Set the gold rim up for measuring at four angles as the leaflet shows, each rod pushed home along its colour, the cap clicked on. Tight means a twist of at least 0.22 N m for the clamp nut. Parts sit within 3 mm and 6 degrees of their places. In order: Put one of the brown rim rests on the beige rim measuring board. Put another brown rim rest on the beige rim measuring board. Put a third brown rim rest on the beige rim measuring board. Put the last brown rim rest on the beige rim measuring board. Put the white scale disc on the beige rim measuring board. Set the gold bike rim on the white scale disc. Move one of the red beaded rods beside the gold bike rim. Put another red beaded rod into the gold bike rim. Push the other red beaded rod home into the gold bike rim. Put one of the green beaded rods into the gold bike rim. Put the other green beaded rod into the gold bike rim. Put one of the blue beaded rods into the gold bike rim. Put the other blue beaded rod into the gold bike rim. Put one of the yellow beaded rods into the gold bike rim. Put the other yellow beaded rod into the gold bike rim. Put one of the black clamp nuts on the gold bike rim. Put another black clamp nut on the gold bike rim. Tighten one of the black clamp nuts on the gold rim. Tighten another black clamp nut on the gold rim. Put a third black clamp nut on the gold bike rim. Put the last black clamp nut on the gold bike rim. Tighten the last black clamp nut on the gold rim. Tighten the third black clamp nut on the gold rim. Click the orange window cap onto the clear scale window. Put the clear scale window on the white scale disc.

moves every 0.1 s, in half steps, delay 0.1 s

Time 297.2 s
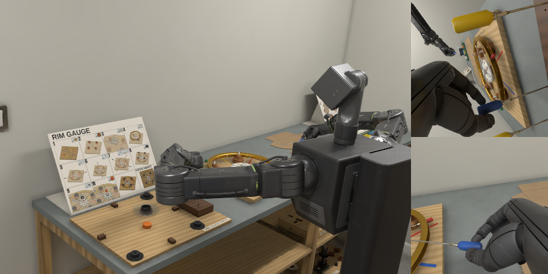C519 R622665743433572481472500596001t513529604i514549605m506538552r492536548l483533544e685617661 L495667640477553582404500473006t513474604i513447605m506464562r492466555l482467550e485633526

Lt500496500i500505500
Lt500496500i501505500
Lt501496499i501504499
Lt501492497i501508497m500500498r500500498l500500498
Lt502488495i502511495m500500497
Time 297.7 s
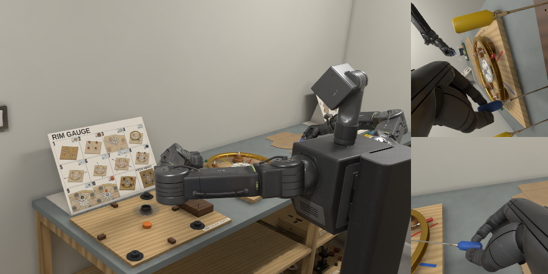C519 R622665743433572481472500596001t513529604i514549605m506538552r492536548l483533544e685617661 L495667640477553582404500473002t513471605i513450606m506463562r492466555l482467550e485633526

Lt501488496r500500497l500500498
Lt501487496i502512496m500500497l501500498
Lt501488496r500500498
Lm500500497r500500498l500500498
hold
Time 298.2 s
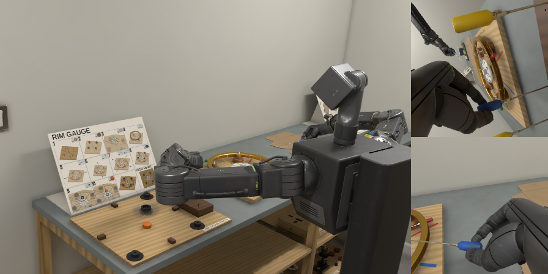C519 R622665743434572481472500596001t513529604i514549605m506538552r492536548l483533544e685617661 L495667640477553582404500473000t513470604i513451605m506463558r492467552l483467547e485633526

Lm500500497r500500498l500500498
hold
Lm500500498r500500498l500499498
R501518497 L501496497
R504558499 L501490497
R506596500498502501500 L501476497m500499499r500499499l500499499
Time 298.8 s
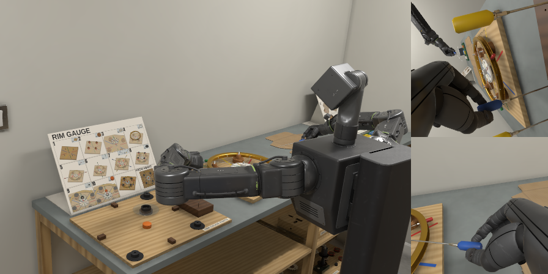C519 R622666743434572481472500596001t513529604i514549605m506538552r492536548l483533544e685617661 L495667640477553582404500473000t513470604i513451605m506463554r492467549l482466544e485633526

R507620501 L501458497
R509608501 L499442503499498498500
R506572500501502502500 L496428510497492493500
L493434525494486485500r499499499
L490452539490478476500
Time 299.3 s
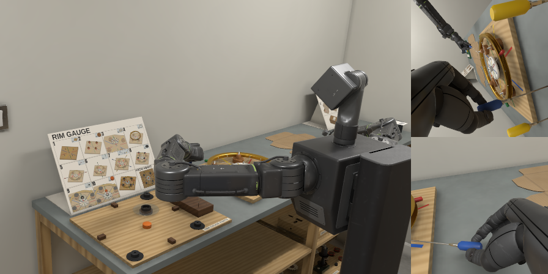C519 R623685743433571480473501596001t513529604i514549605m506538552r492536548l483533544e682626664 L494658641476554581404501471001t513470604i513451605m506462553r492466548l482465543e485631526

L488474550488472470500
Re497502503 L485488555487468467500e498472559
L486492557487466467500
L486494557487464467500
L486496557487464467500
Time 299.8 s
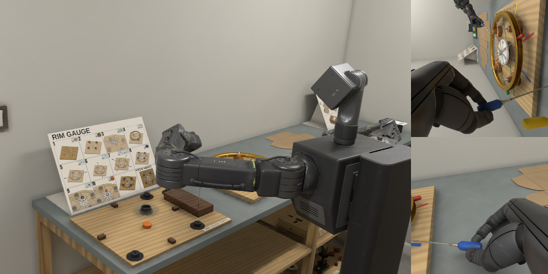C519 R624685744433571481473500596001t513529604i514549605m506538552r492536548l483533544e681627664 L492653651474566570414517452001t513470604i513451605m506462553r491465547l482465543e484625535

L484496558487464467500
L484498558487466467500
L484498556487466467500
L485502553486466465500
L485504549486464465500
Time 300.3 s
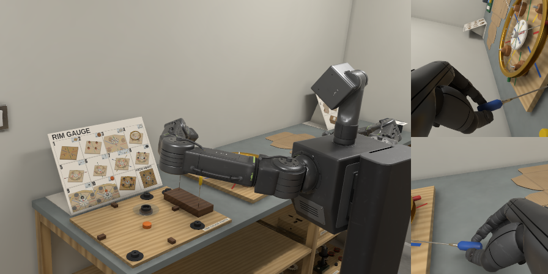C519 R624686744433571481473500596001t513529604i514549605m506538552r492536548l483533544e682627664 L489654663476578557432529432001t513470604i513451605m506462553r491465547l482465543e486620547

L486508546486464465500e520476561
L487512542487464467500e521476558
L487518538487466467500e521484558
L488520535487466467500e522486556
L488526530487466467500
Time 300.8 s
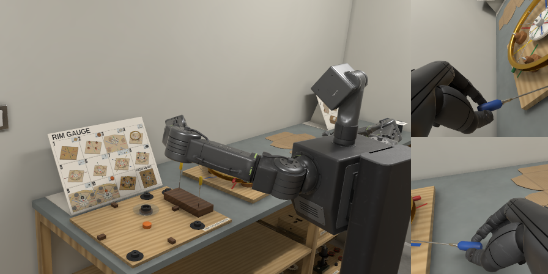C519 R624685744432571481473500596001t513529604i514549605m506538552r492536548l483533544e682627664 L487656671484589544458534416001t513470604i513451605m506462553r491465547l482465543e490616559

L490528528487466467500
L491532525487466467500
L492534523487466467500
L493536520487464467500
L491540516486464465500
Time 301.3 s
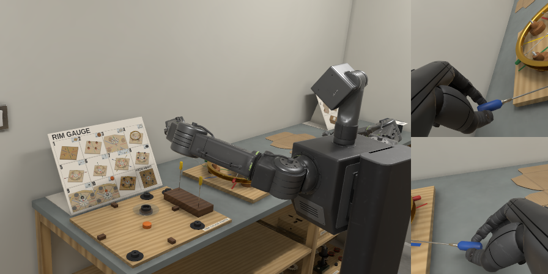C519 R624685744432571481473500596001t513529604i514549605m506538552r492536548l483533544e682627664 L485663677497595532486531406001t513470604i513451605m506462553r491465547l482465543e494615568

L493542514486466465500
L494546511486466465500
L495548509487466467500
L494550507485466467500
L495552504485466467500
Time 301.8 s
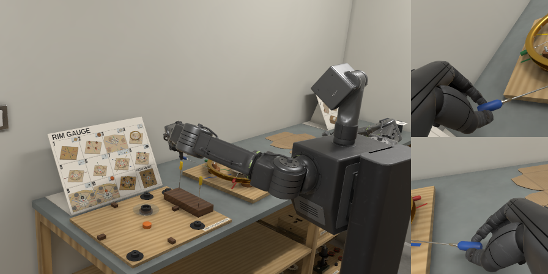C519 R624685744432571481473500596001t513529604i514549605m506538552r492536548l483533544e682627664 L484672680513596524515521404001t513470604i513451605m506462553r491465547l482465543e497618575

L494554502485466467500
L496556501487466467500
L497558499487466467500
L499550496489470472500
L499532496493480481500
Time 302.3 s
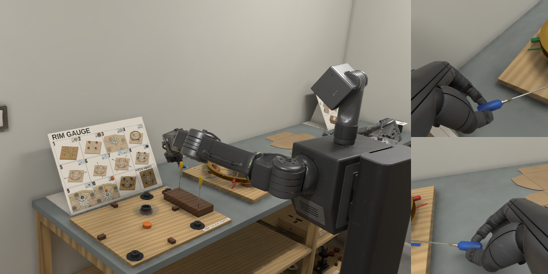C519 R624686744432571481473500596001t513529604i514549605m506538552r492536548l483533544e682627664 L484683681531593518540505408001t513470604i513451605m506462553r491465547l482465543e501624581

hold
hold
Lt500489496i502513495r500499500
hold
hold
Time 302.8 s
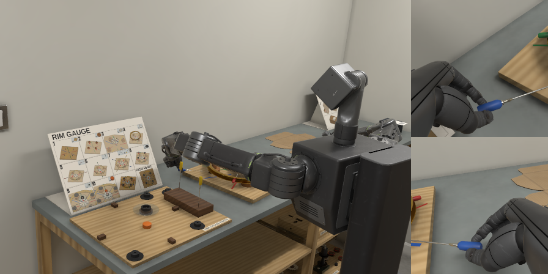C519 R624685744432571481473500596001t513529604i514549605m506538552r492536548l483533544e682627664 L484686681535592518546500411001t513470604i513451605m506462553r491465547l482465543e503627583

hold
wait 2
L502496495
hold
hold
L500498496
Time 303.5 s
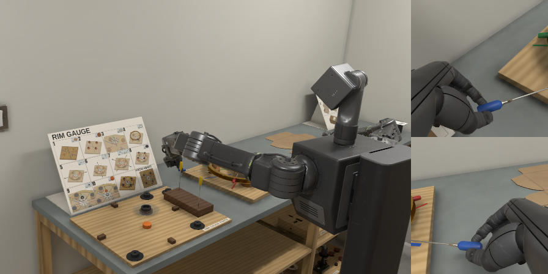C519 R624685744432571481473500596001t513529604i514549605m506538552r492536548l483533544e682627664 L484686681535592518546500411001t512470604i513451605m506462553r491464547l482465543e503627583

hold
hold
Ll501501501
hold
hold
Ll501501501
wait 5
R487498494501504502500 L513500499502496499500
R477500490501508502500 L522502502504492499500
R472510490 L526510505
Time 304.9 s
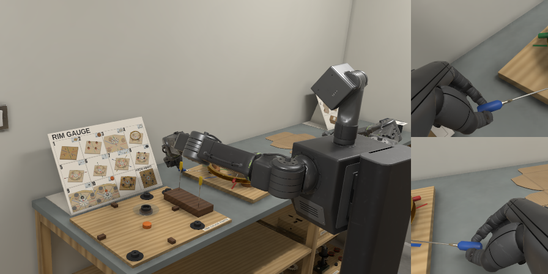C519 R623686743432571481474500597001t513529604i514549605m506538552r492536548l483533544e682627664 L484686681535592519547500412001t512470604i513451605m506462553r491464548l483467544e503627583

R479518491e492504501 L520516503e504512505
R486518493 L513518501500498500500e507518506
Re489508504 Le504518505
hold
hold
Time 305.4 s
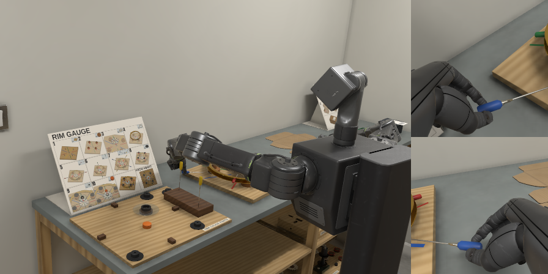C519 R619689743431571483476500597001t513529604i514549605m506538552r492536548l483533544e681628664 L488689682535592521549501413001t512470604i513451605m506462553r491464548l483467544e503627583

hold
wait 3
R499496498 L500498496
R499494498
hold
hold
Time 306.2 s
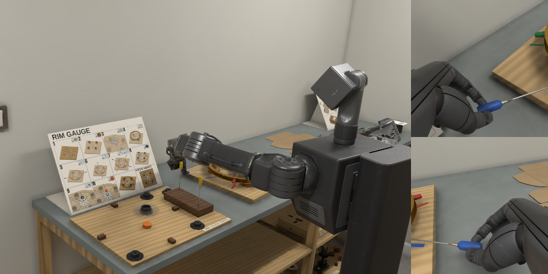C519 R619689743431571483476500597001t513529604i514549605m506538552r492536548l483533544e681628664 L488689682535592521549501413001t512470604i513451605m506462553r491464548l483467544e503627583

hold
hold
R499492496502502499500 L501494497
R498488494 L501488497
R500484494 L501484497501498502500
R500482494502502499500 L503482497
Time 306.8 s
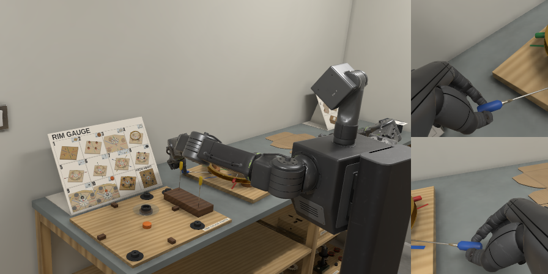C519 R619687743431571484477499597001t513529604i514549605m506538552r492536548l483533544e681627664 L488688682535592521549501413001t512470604i513451605m506462553r491464548l483467544e503627583

R500482496 L503482497
R496486495 L504486499
R491492495502500499500 L508492499
R489496494 L509498501
R489498494 L512500502
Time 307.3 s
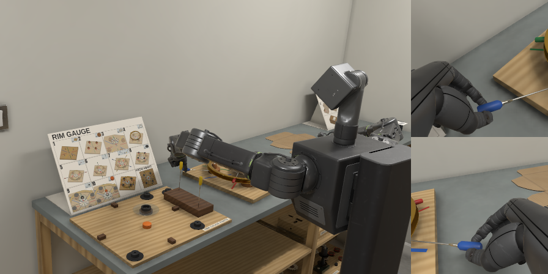C519 R619685742431571485478499597001t513529604i514549605m506538552r492536548l483533544e683626663 L488686683534592521550501413001t512470604i513451605m506462553r491464548l483467544e502624583

R488498492 L512500502
R488498492 L512500502
R486498493 L512498502
R489500494 L512500502
R491500495
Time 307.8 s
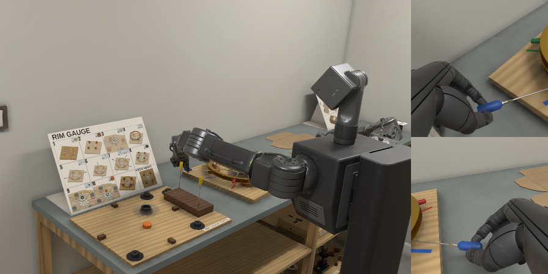C519 R616686742431571486478498597001t513529604i514549605m506538552r492536548l483533544e682626664 L490686684534592521550501413001t512470604i513451605m506462553r491464548l483467544e503624584

hold
hold
R499496496
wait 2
R488502496499498503500 L512502502499498498500
R474506495498494505500 L522506506501498497500
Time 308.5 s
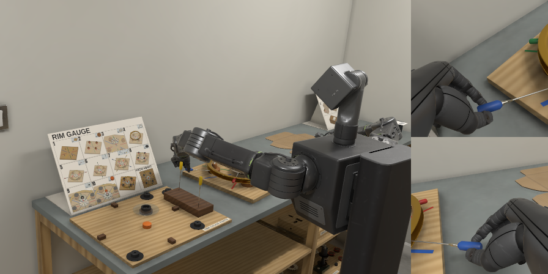C519 R615686741431571486478498597001t513529604i514549605m506538552r492536548l483533544e682626664 L491686684534592521550501413001t512470604i513451605m506462553r491464548l483467544e504624584

R459512495497490508500 L536512514503498492500
R448516495496486510500 L544516519504498490500
R441518493494484513500 L552518522506498487500
R440518490494482513500 L552518522507500486500
R441514487494484513500 L552514522508500488500
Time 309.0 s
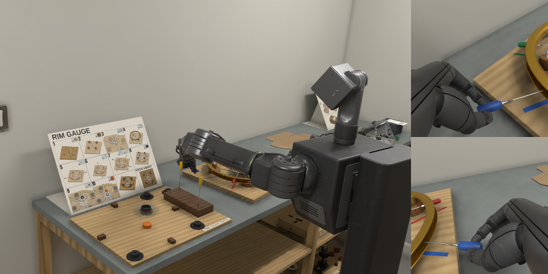C519 R607689741429566478470500595001t513529604i514549605m506538552r492536548l483533544e676630666 L499689688539589523551500414001t512470604i513451605m506462553r491464548l483467544e506626586

R445510485496484512500 L549510521508500488500
R450506483496486510500 L546506518
R458504482497490508500 L540504514503500492500
R465500484499494503500 L532500511501500497500
R473498485 L527498509500500500500
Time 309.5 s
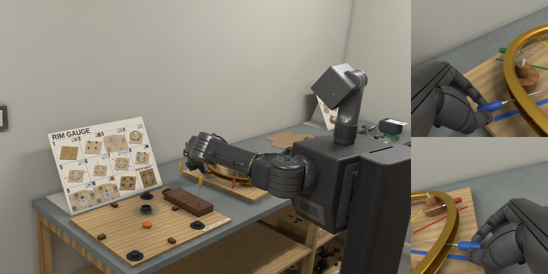C519 R597691738427560469461500592001t513529604i514549605m506538552r492536548l483533544e668635669 L508691692544586526551500414001t512470604i513451605m506462553r491464548l483467544e509629589

R477496486 L525498507
R479496485 L522498506
R481496486502500499500 L519498505
R482496488 L519496505
R485496489 L517496504
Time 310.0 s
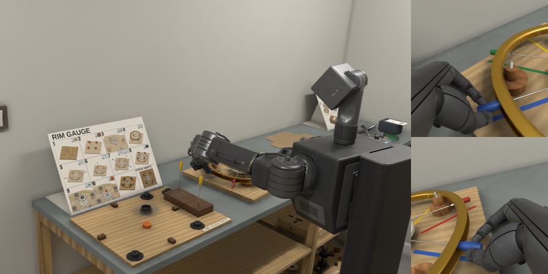C519 R592691736427561469460500592001t512529604i514549605m506538552r492536548l483533544e667635669 L512691695544586526551500414001t512470604i513451605m506462553r491464548l483467544e511629592

R487496490 L514496503e509510507
L508496499e503514503
hold
hold
hold
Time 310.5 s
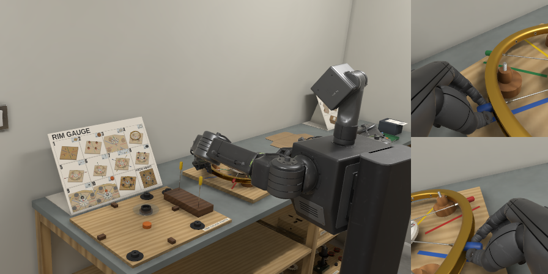C519 R590691735427561469460500592001t512529604i514549605m506538552r492536548l483533544e667634669 L514691696544586526551500414001t512470604i513451605m506462553r491464548l483467544e512629592

L502498495
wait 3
Rt501505498i501494498 Lt501494498i501506498l500501501
Rt499500500i500499500 Lt499500500i500501500l500500501
Rt500499500i500501500 Lt500501500i500499500l500499500
Rt501499500i500502500 Lt500501500i500499500l500499500
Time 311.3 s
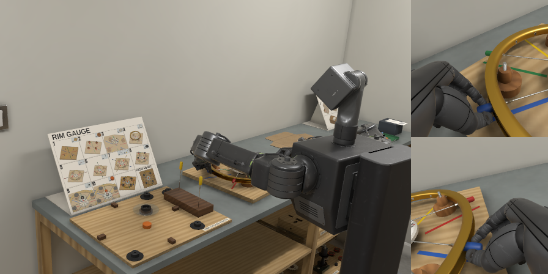C519 R590691735427561469460500592003t512528604i514549605m506538552r492536548l483533544e667634669 L514691696544586526551500414002t511471604i513450606m506462553r491464547l482467545e512629592

Rt501498500i500502500 Lt501502500i500498500
Rt501497500i500503500 Lt501503500i500497500
Rt500494500i499507500m500499504r500500501l500500501 Lt501507500i500493500m500501503r500502502l501501502
Rm500498506r500497503l499500503 Lr500502503l501501503
Rt500496500m500498506r500498505l500500503 Lm500501506r500501505
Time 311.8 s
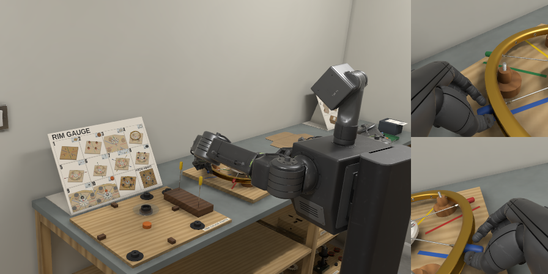C519 R590691735427561469460500592009t513524604i514554605m506538553r492536548l483533544e667634669 L514691696544586526551500414009t512475604i513446606m506462554r491465548l482467545e512629592

Ri499502500m500500505r500499503l500499503 Lm499501506l500500503
Rm500501504r500500502l500500501 Lm499500505r500501503
Rm500500502r500500502l500500501 Lm500500502r500501502
R506490500m500500502l500500501 L495494493m500499502r500500502l500500501
R517480506r500500502 L484488487
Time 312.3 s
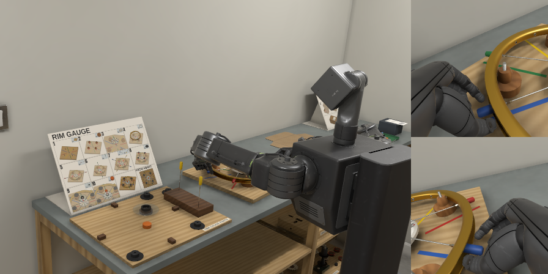C519 R590691735427561469460500592014t512521604i513559605m506536561r492534553l482533548e667634669 L514691696544586526551500414014t512479604i513441606m505464561r492467554l482467549e512629592

R523456510l500500501 L479470485m500500501r500500501
R520424507r500500502l500500501 L481446486r500500501
R512394502 L489440489
R503376497 L494454491
R500366496
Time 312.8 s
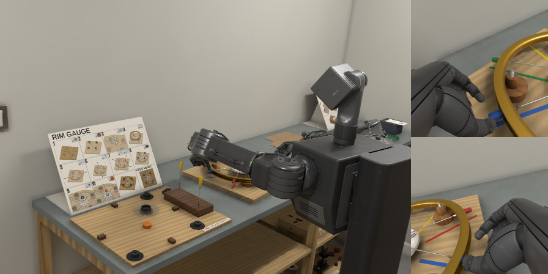C519 R593681737427561469460500592014t512520604i513559605m506536562r492534556l482532549e670629669 L511685694544586526551500414014t512480604i513441606m505464562r492466555l482467550e509626590

R499364496 L500490496
R501384497
R500424496
R500460496
hold
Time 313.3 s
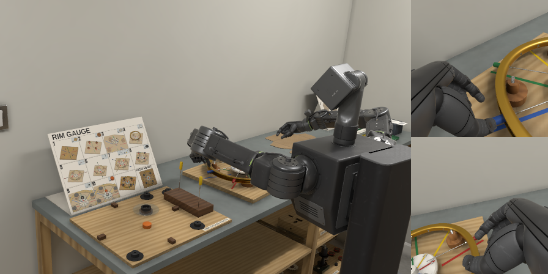C519 R594658737427561469461500592014t512520604i513559605m506536562r492534556l482532550e673616667 L511682694544586526551500414014t512480604i513441606m505464562r492466555l482467550e509624589

hold
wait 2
R499496496
R488488496508498503500e489498504
R469472497521498509500e488492503
R443452497536498514500e484492504
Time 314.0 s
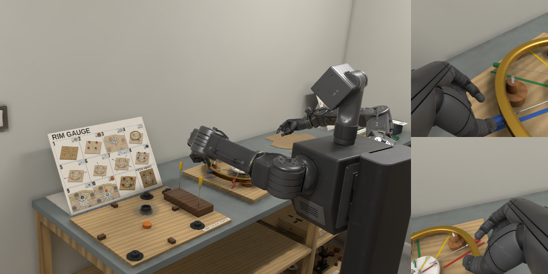C519 R593656737427561469460499592014t512520604i513559605m506536562r492534556l482532550e673616667 L511682694544586526551500414014t512480604i513441606m505464562r492466555l482467550e509624589

R421432495552502518500e486494503
R406414492565508517500e486494503
R400404488572516512500e484494504
R406404480574522503500
R414414468568528488500e482488503
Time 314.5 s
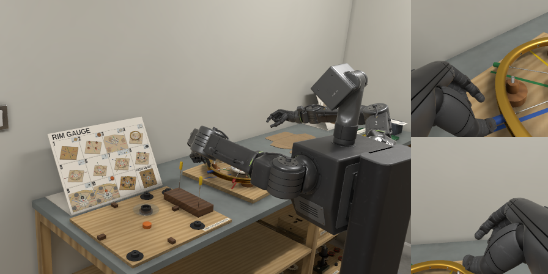C519 R579644738421561491463465586014t512520604i513559605m506536562r492534556l482532550e671613667 L511682694544586526551500414014t512480604i513441606m505464562r492466555l482467550e509624589

R429432451561530469500e482486503
R445458433549530450500e482488503
R463488413539522431500e482490503
R483510397529512417500e482490503
R500522388522500409500e482490503
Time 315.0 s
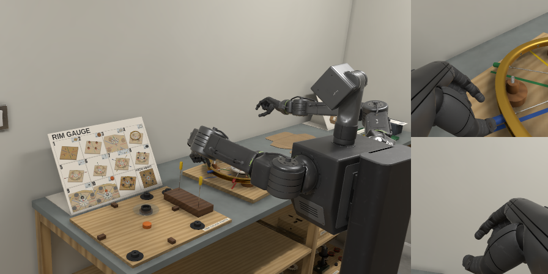C519 R565632730437571531468439573014t513520604i513559605m506536562r492534556l482532550e669611667 L511682694544586526551500414014t512480604i513441606m505464562r492466555l482467550e509624589

R514528385515492408500e484488502
R522528392510484416500e486488501
R524522409506482429500e486490501
R521516434503484447500
R514508460502490467500
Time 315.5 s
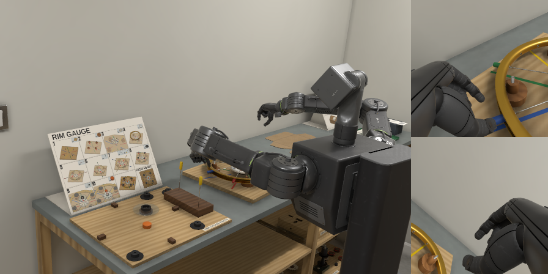C519 R568637710482590539435459564014t513520604i513559605m506536562r492534556l482532550e667609667 L511682694544586526551500414014t512480604i513441606m505464562r492466555l482467550e509624590

hold
R503500492
hold
hold
hold
hold
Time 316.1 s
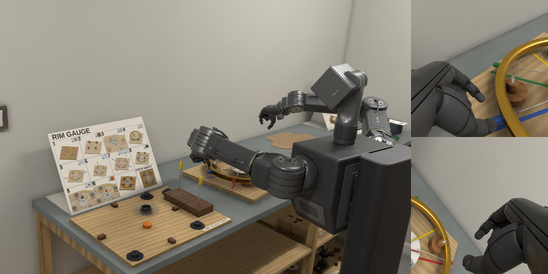C519 R570639705494592539427469561014t512520604i513559605m506536562r492534556l482532550e666608667 L511682694544586526551500414014t512480604i513441606m505464562r492466555l482467550e509624590

hold
hold
R501500497
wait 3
R498502501 L500496496501502502500
R491524521 L497478493500508511500
R481550544 L494460490498516522500
R477570565 L490444487500522532500
R471580574500500500500 L490438485500526537500
